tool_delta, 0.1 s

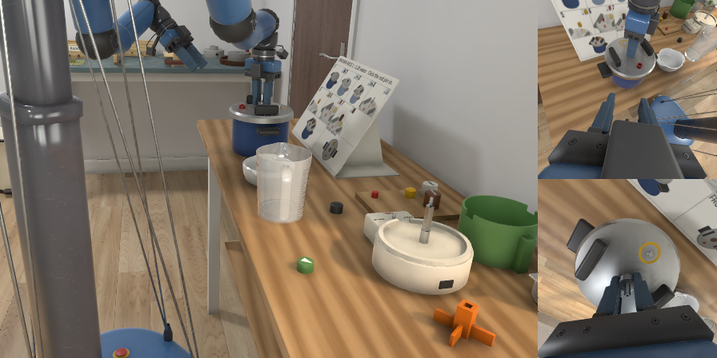R -4 336 1439, 0 100 0, 87 0 -49, 25. L -202 251 1520, 69 67 -28, -38 1 -93, 42. Base. Camera 488, 2 37 93, 100 -5 0

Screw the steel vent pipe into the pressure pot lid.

R500500501500500500475 L500500500 B500500500
